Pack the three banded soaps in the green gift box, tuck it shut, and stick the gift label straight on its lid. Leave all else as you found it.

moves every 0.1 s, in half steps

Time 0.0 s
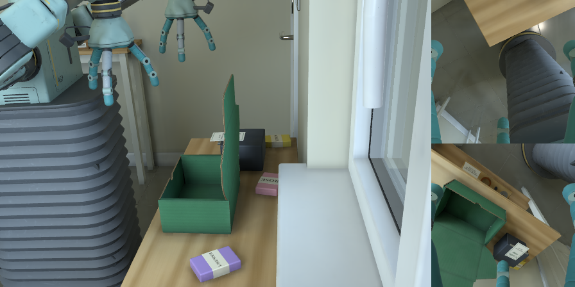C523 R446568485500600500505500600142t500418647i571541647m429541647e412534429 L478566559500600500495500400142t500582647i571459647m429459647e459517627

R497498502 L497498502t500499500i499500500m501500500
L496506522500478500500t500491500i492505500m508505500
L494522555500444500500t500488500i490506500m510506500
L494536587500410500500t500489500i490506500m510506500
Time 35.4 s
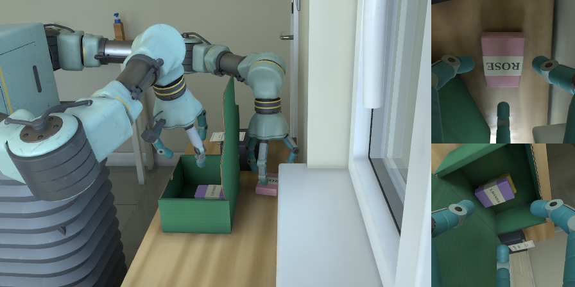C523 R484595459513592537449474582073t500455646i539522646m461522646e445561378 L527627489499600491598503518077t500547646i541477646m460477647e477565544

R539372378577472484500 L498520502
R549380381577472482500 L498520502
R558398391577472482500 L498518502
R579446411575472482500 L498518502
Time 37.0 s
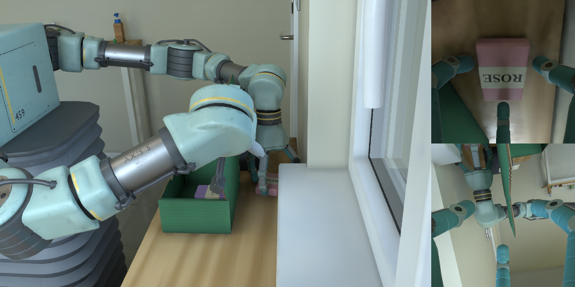C523 R505576434505540591425441530074t500455646i539522646m461522646e435574370 L527634489499600491598503518078t500547646i541477646m459477647e477568543

hold
hold
R498498504
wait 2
Rt500505500i496498500m504498500 L498496502t500493500i494503500m506503500
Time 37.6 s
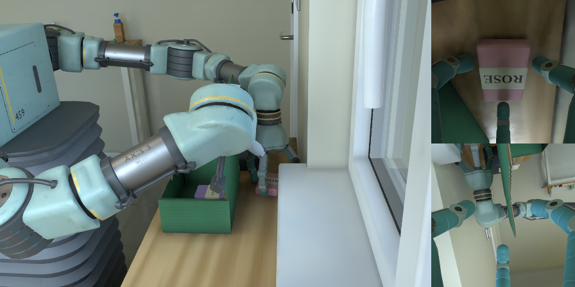C523 R505576434505540591425441530074t500455646i539522646m461522646e436574370 L527634489499600491598503518078t500547646i541477646m459477647e477569544

Lt500488500i490506500m511506500
Rt500505500m504498500 Lt500488500i490506500
Rt500504500i496498500m504498500 Lt500489500i490506500m511506500
Rt500504500m504498500 Lt500498499i496502499m503502499
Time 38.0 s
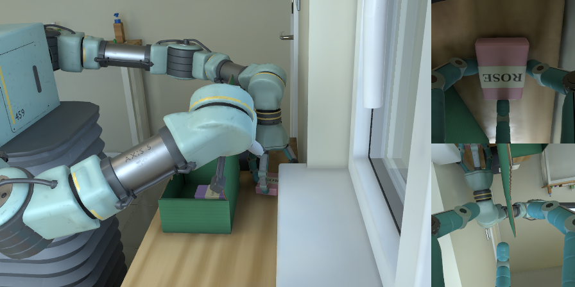C523 R505576434505540591425441530064t500460646i535520646m465520646e436574370 L527634489499600491598503518061t500537647i534480647m467481647e477568543

Rt500504500i496498500m504498500 Lt500495498i491505497m508505497
Rt500502500i498499500 Lt500490497i485509495m514508495
Rt500505499i493496499m507496499 Lt500489497i487508496m513507496
Rt500501500i499500500m501500500
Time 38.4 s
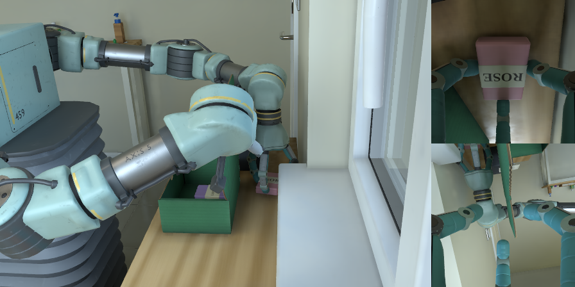C523 R505576434505540591425441530052t500466646i530517646m471517646e436574370 L527634489499600491598503518058t500537646i532481646m468482646e477569543

Ri500500501
hold
Li488508496
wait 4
L496488502
L496464502
L498432504
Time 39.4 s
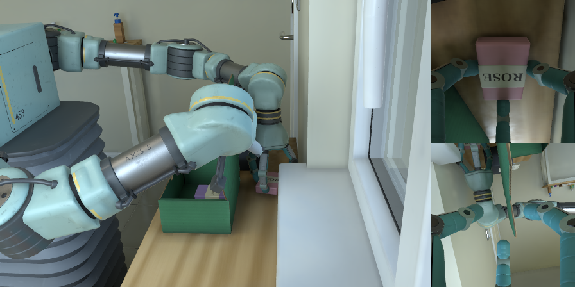C523 R505576434505540591425441530055t500465646i531518647m470518646e436574370 L527633489499600491598503518058t500537646i532481646m468482646e477568544

L498398508
L500380528500498500500
L504384568500496500500i488509496m511508496
L510400610500494500500
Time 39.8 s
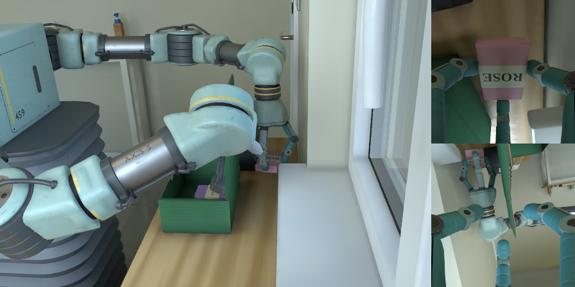C523 R505576434505540591425441530055t500465646i531518647m470518646e436574370 L527618492499600491598503519058t500537646i532481646m468482646e478558547

L514420645500494500500
L511432660500494500500
L499440658500494500500
L476448646500492500500
